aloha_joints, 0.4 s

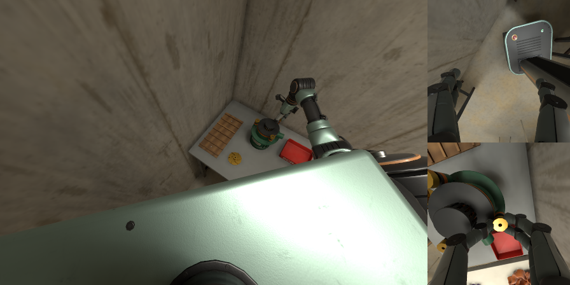R joints 17 35 75 33 -94 55, 484 -486 194, -1 0 -100, 45 -89 0, 15, tips 0 -16 145, 12 17 146, -12 15 146. L joints -58 10 116 6 -58 80, 70 274 54, 0 0 -100, -27 -96 0, 126, tips 0 75 146, 12 -74 147, -12 -74 147. Torso joints 907. Base. Camera 112 -16 867, 42 -10 -90, -23 -97 0
[-1.006, 0.177, 2.016, 0.110, -1.005, 1.389, 1.00, 0.000, 0.075, 0.146, 0.012, -0.074, 0.147, -0.012, -0.074, 0.147, 0.292, 0.607, 1.303, 0.577, -1.648, 0.956, 0.12, 0.000, -0.016, 0.145, 0.012, 0.017, 0.146, -0.012, 0.015, 0.146, 0.907, 0.000, 0.000, 0.000]

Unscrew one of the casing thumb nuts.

[-1.006, 0.177, 2.016, 0.110, -1.005, 1.389, 1.00, 0.000, 0.075, 0.145, 0.012, -0.074, 0.147, -0.012, -0.074, 0.147, 0.286, 0.613, 1.311, 0.582, -1.645, 0.006, 0.00, 0.000, 0.000, 0.138, 0.012, 0.004, 0.142, -0.012, 0.005, 0.142, 0.907, 0.000, 0.000, 0.000]
